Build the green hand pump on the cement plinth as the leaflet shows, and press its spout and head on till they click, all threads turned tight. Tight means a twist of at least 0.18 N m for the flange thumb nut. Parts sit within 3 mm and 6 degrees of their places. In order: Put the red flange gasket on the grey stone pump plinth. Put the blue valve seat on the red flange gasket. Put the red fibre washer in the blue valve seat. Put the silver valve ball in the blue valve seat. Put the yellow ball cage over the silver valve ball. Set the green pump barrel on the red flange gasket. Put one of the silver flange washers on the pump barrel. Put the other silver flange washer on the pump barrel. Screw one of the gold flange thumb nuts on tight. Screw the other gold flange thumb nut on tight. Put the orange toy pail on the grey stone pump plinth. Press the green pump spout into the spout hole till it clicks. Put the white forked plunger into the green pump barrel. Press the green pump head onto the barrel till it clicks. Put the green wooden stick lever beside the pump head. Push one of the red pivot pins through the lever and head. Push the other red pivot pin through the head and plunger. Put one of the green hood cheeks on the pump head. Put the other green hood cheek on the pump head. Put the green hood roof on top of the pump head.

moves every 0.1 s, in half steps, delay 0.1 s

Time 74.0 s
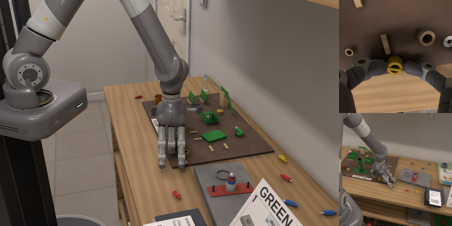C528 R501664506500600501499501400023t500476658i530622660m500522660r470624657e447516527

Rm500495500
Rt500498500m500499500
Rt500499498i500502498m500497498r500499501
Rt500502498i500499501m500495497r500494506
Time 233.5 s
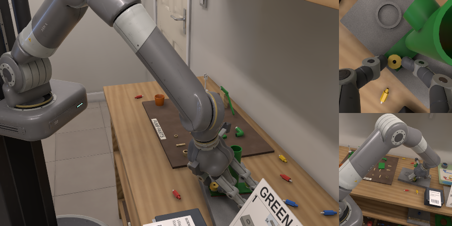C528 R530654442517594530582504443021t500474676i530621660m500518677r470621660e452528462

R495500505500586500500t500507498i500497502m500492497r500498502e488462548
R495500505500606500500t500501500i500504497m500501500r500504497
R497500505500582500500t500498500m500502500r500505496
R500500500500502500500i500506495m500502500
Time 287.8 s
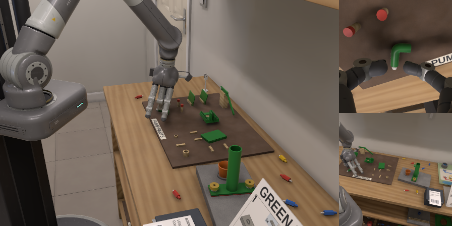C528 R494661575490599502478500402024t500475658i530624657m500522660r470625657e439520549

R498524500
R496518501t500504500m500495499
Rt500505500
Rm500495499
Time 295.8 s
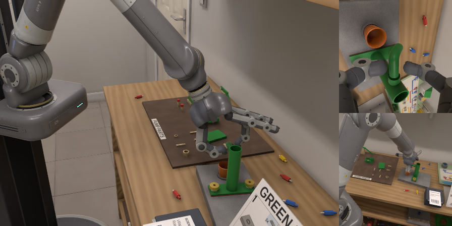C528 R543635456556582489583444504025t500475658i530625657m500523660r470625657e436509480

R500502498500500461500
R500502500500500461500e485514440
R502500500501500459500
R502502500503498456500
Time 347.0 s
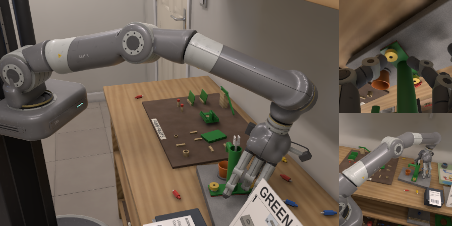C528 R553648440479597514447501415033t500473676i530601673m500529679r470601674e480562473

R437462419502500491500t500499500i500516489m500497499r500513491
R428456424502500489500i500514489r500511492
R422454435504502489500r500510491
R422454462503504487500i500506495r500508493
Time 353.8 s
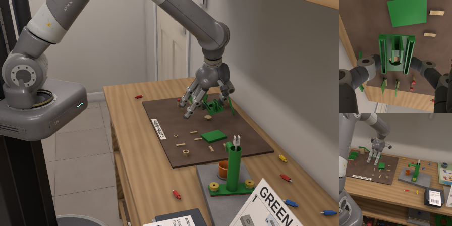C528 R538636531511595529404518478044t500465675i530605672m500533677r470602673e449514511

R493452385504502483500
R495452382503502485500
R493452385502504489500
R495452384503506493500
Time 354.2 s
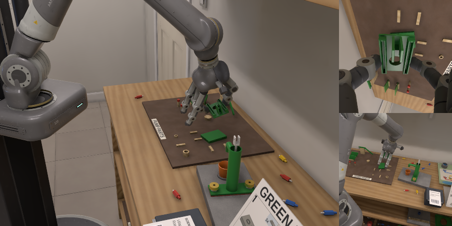C528 R537625505523592532406530481044t500465675i530606672m500533677r470602673e440508500

R495452384500506500500
R497452384499506506500
R498452386498506511500
R498454386495506515500
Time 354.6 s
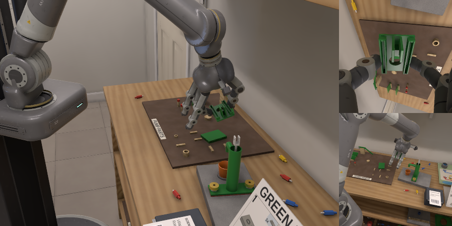C528 R537614480522593531405527485044t500465675i530606672m500533677r470602673e440508493

R500454387494506520500
R502458389494506522500
R506470398493506522500
R509482412493506522500
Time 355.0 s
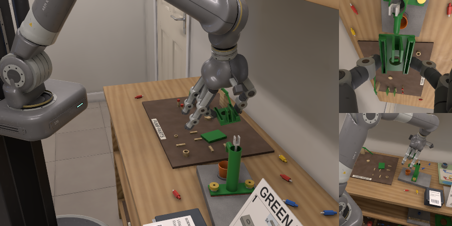C528 R537605455508596526401512489044t500465675i530606672m500533677r470602673e448515486

R516498431494504520500
R521512448495504515500
R522524471494502511500
R520528489497500507500
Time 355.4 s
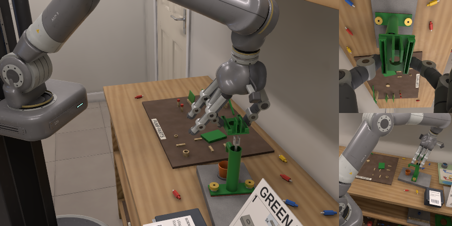C528 R541607443497598522400499492044t500465675i530606672m500533677r470602673e460526480

R512518499498500502500
R504506499
hold
hold
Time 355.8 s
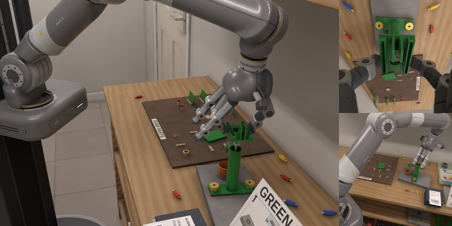C528 R542609443496598521400497492044t500465675i530606672m500533677r470602673e462528480

R502502502
R503504503502500500500
R503512503e502504489
R502520500
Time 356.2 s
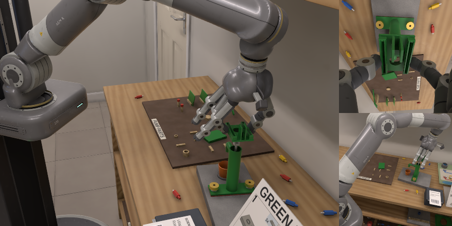C528 R543611444496598522400498491044t500465675i530606672m500533677r470602673e462529479

R500526498
R500530500
R498530502
R500530500
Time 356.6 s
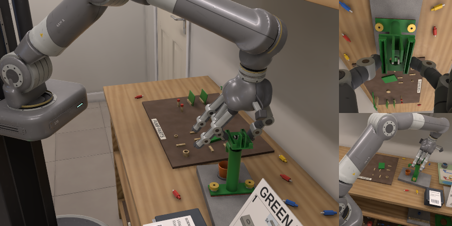C528 R543617444496598522400498491044t500465675i530606672m500533677r470602673e463530478

R500524500
R500520500
R498510500
hold
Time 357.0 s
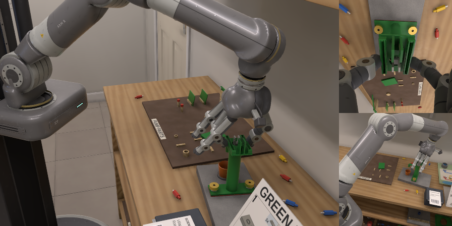C528 R543620444496598522400498492044t500465675i530606672m500533677r470602673e463531478

hold
R500498500
R500486500
R500486500
hold
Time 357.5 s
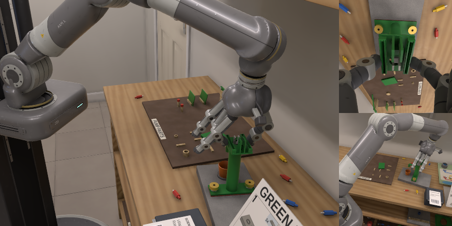C528 R543618444496598522400498491044t500465675i530606672m500533677r470602673e463530478

hold
hold
R498500498502502500500
R498502498
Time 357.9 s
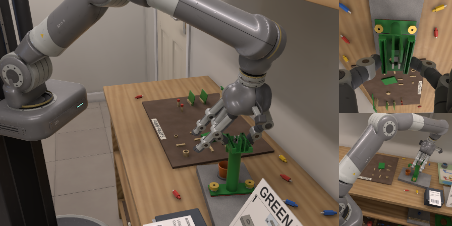C528 R543618444496597522400498492044t500465675i530606672m500533677r470602673e463530478

R498508498
R498514500
R500514500
R500512500
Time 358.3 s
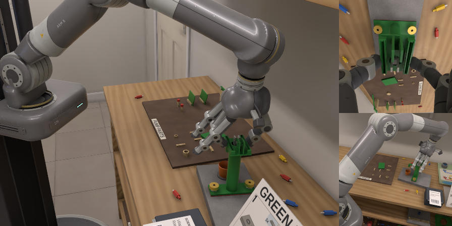C528 R543620443496597523400498492044t500465675i530606672m500533677r470602673e463530478

R500510500
hold
R500506500500500502500
hold
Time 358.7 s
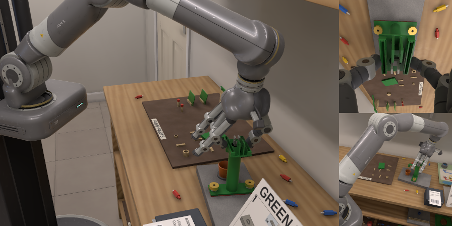C528 R543621443496597523400498492044t500465675i530606672m500533677r470602673e463531478

hold
R500512500t500529490i500502499m500456482r500499500
R500518502t500530489m500456481
R498522502
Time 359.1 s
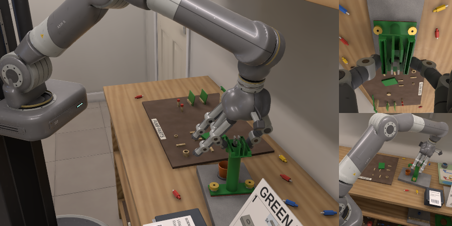C528 R543622443496597523400498492044t500465675i530607671m500533677r470601674e464531478

R498522502m500455481r500497501
R498528502r500496502
R498532502
R498536502r500496502
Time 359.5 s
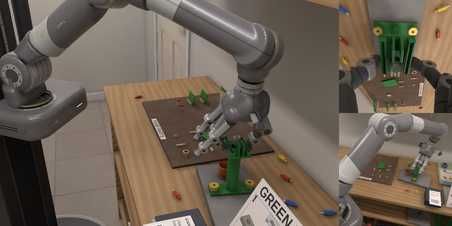C528 R543623443497597523400498493044t500466675i530608671m500533677r470598675e464531478

R498534502
R498532502
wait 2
R498522502
R500512502
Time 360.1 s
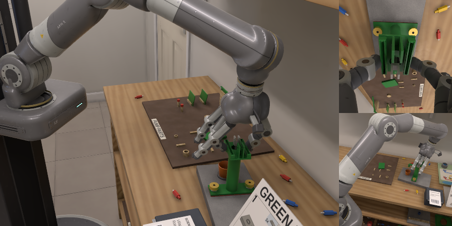C528 R543623443496597523400498493044t500465675i530608671m500533677r470595676e464532478

R500504500
R500496500
R500496500
hold
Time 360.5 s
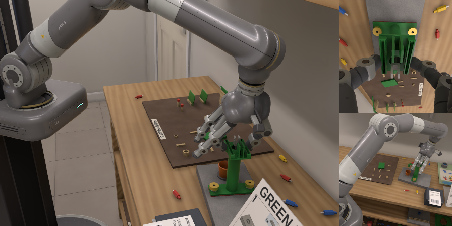C528 R543623443495597523400497492044t500465675i530608671m500533677r470595676e464532478

hold
Rt500516496m500476493
Rt500500499m500499500
Rt500499500m500501500
Rt500498500m500502500
Rt500497500m500503500
Rt500495500i500505497m500505500r500508496
Rt500494500i500509494m500505500r500517491
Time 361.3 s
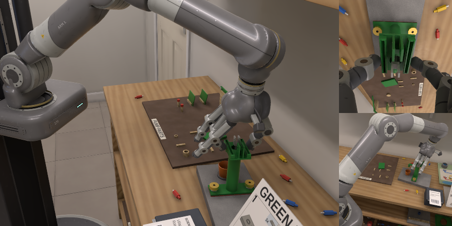C528 R543622443496597523400497492053t500461675i530608670m500537678r470596676e464531478

Rt500496500i500507495m500503500r500523486
Rt500498501i500506496r500519486
Ri500507494r500512490
R500490498i500509492r500508493
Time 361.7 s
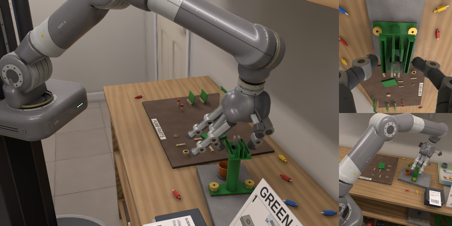C528 R543623443496597523400497492059t500457676i530616664m500540678r470617663e464531478

R501470494i500509492r500507494
R497456497502500500500i500509492
R493454506504500499500i500505496r500505496
R491460526508498498500t500509500i500504496m500492500
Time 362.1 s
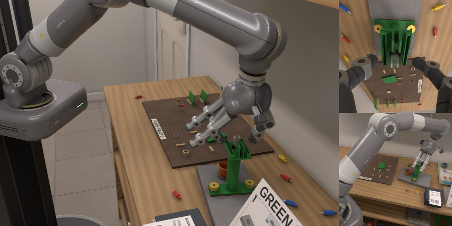C528 R542614443496597524400498492059t500457676i530622659m500540678r470623659e462529478

R495468554514496499500t500512500m500488500
R501482582518496500500t500512500m500488500
R506498601522496499500t500513500i500501499m500488500
R510508612524496497500t500503499m500497499r500499500
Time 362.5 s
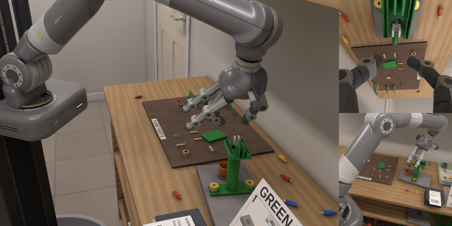C528 R542610460496593536401500490035t500469676i530625657m500528678r470625657e459525481

R513516618525496494500t500512496i500495504m500483494r500496504
R514522622525496494500t500505500i500500501m500496500r500501500
R516524621524496497500t500504501m500499502r500501499
R516524621522496497500t500501502m500503504
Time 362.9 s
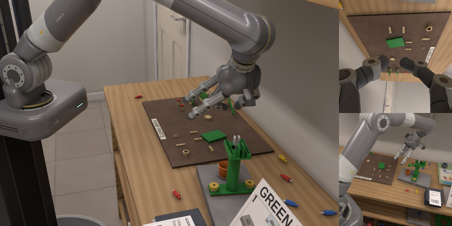C528 R545614487498585552401505487020t500477675i530624658m500520677r470624658e460524486

R516524621520496496500t500509497i500498502m500486495r500498502
R515522624516496497500t500501500i500501500m500499500r500501500
R514522622512496499500e512506528
R516522621508496500500e515510532
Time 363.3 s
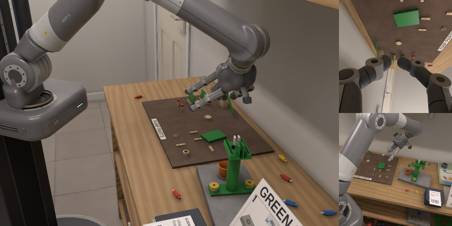C528 R548619515497578562402508484014t500480675i530625657m500517677r470624657e462525492

R516522621502496502500e518514543
R517522625497494503500e522518553
R517520625495494503500r500502498
R517522623493494506500
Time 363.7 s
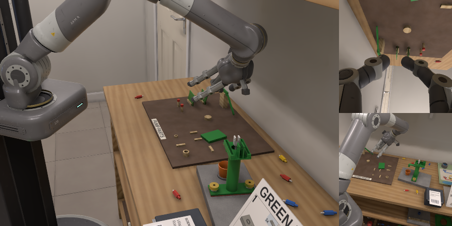C528 R551624542492579561402505480019t500478676i530624658m500520678r470623658e467529503

R519522623489494506500
R520524620487494505500
R520526610484496503500
R520528592484498503500
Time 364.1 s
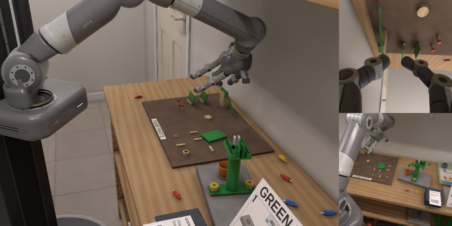C528 R555630568485584552403498475019t500478676i530624658m500520678r470623659e473540519

R522528575486498503500
R523528556490498502500
R520526537494500501500
R514518519496500501500
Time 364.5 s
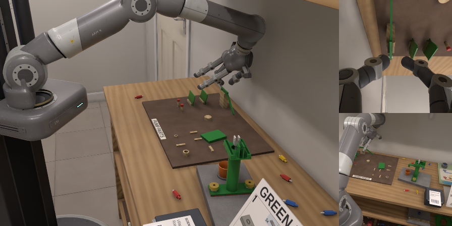C528 R559636581482588545404494474019t500478676i530624658m500520678r470623659e478553528

R508508507
hold
hold
hold
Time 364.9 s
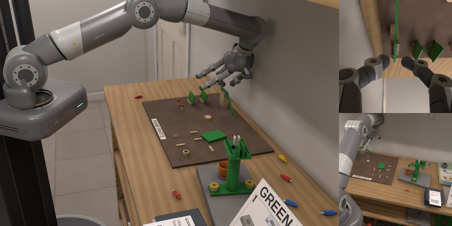C528 R560637582482588544404493474019t500478676i530624658m500520678r470623659e479556529

hold
R497512507500502498500
R493526514
R492534518
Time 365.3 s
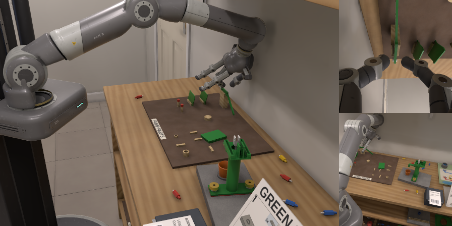C528 R560640583483588544403494475019t500478676i530624658m500520678r470623659e478555530

R494534518
R495526513
R496518509t500504500m500496500r500502498
Rm500495500
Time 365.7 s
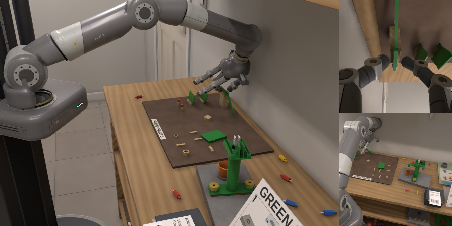C528 R558646586483588544403494475018t500478676i530624658m500520678r470623659e478557532

R498502500t500505500
Rt500505500m500495500
Rt500504500m500495500
Rt500499500m500495500
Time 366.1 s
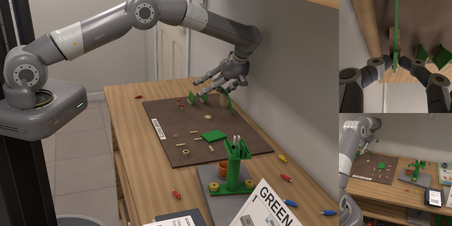C528 R558646587483588544403494475008t500483676i530624658m500514678r470622660e478557532

Rm500498500
Rt500505498i500500499m500494497r500502498
Rt500507498i500498502m500494497r500499500
R500494500i500496503r500498502
R500488500i500498502m500495498r500498501
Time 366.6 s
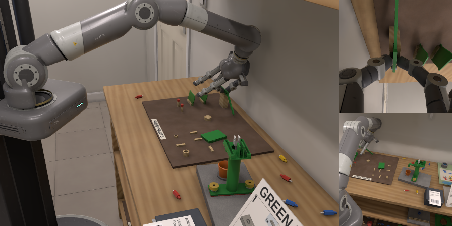C528 R558646587483588544403494475003t500485675i530621661m500511677r470619662e478557532

R500484500i500498502m500494498r500499500
R500484500t500504498i500498502m500492497r500498502
R500490500t500503499i500496503m500494498r500498502
Ri500494504r500498501
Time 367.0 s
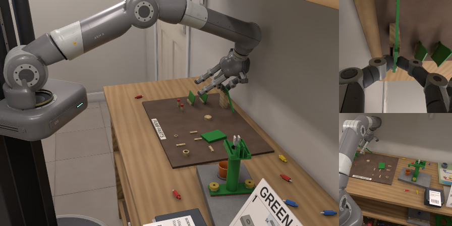C528 R558643587483588544403494475001t500486675i530617664m500510677r470614666e478556532

Ri500495503r500497502
Ri500498501r500498501
R500496498
R497480488500502498500
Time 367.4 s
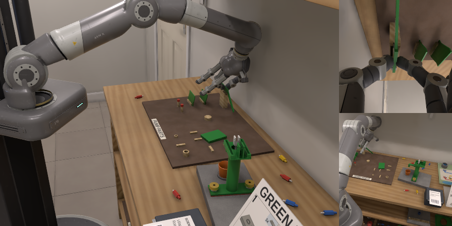C528 R558643587483588544403494475002t500485675i530605672m500510677r470607671e478556532

R497462476501504496500
R495450450502506491500
R491452422502508489500
R488456398503508487500
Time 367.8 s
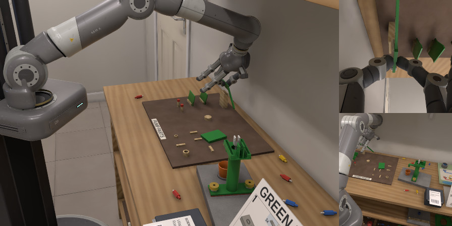C528 R558635579489588546402499479002t500485675i530605672m500510677r470605672e472541526

R487462384503508485500
R487466374504510483500
R487468374504510483500
R486468372504510483500t500504499i500505497r500504497
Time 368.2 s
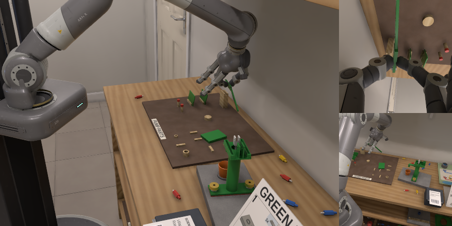C528 R556626553504587549402512486002t500485675i530605672m500510677r470605672e461525513

R486468372505508485500
R486470372505508487500i500504497m500493497
R489470373504508489500m500494498
R489470375503506493500
